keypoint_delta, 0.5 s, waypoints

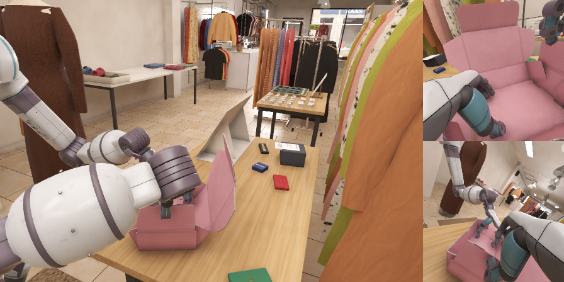R -107 422 593, -5 96 28, -12 -28 95, 33, tips 23 21 138, 24 95 139, 8 54 93. L -122 555 763, 10 91 -41, -99 7 -9, 76, tips 25 -12 154, 30 -109 155, 7 -109 154. Base. Camera 581, 1 38 92, 100 -4 0

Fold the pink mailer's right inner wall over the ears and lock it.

R499511505502500499508504492t500501500i502492496m500500500 L499510499495500500505499502t497504500i500500500m499500501 B500500500
